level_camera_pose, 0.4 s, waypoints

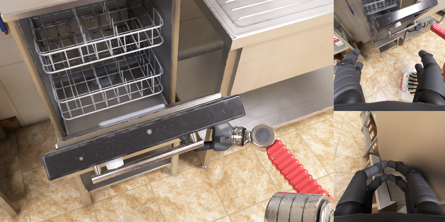R 71 907 581, -94 25 22, 0 -67 74, 0, tips 18 -10 146, 18 3 146, -18 3 145, -18 -9 146. L -204 575 80, 11 60 79, 98 4 -17, 126, tips 18 74 147, 18 -74 147, -18 -74 147, -18 74 147. Camera 1592, 1 81 59, 100 -2 0
R518727395406525522500433574000t500500500i500500500m500500500r500500500 L449644270511560579598504483126t500500500i500500500m500500500r500500500

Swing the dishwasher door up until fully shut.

R510710417411537527506451587000t500503499i500500499m500502500r500505498
